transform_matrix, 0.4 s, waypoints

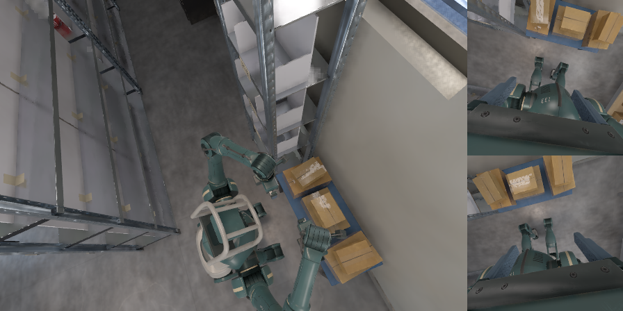R 321 -146 706, 0 0 -100, 0 -100 0, 110. L 271 100 737, 0 0 -100, 0 -100 0, 110. Base. Camera 214 -134 1619, -2 41 -91, 92 -35 -19
right matrix: 1.000 0.000 0.001 0.321 0.000 -1.000 -0.001 -0.146 0.001 0.001 -1.000 0.706; gripper: 0.110
left matrix: 1.000 0.002 0.000 0.271 0.002 -1.000 -0.002 0.100 0.000 0.002 -1.000 0.737; gripper: 0.110
base: 0.000 0.000 0.000

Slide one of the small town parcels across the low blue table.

right matrix: 1.000 -0.017 -0.005 0.323 -0.017 -1.000 0.012 -0.144 -0.005 -0.012 -1.000 0.676
left matrix: 1.000 -0.007 0.006 0.273 -0.007 -1.000 -0.002 0.099 0.006 0.002 -1.000 0.706
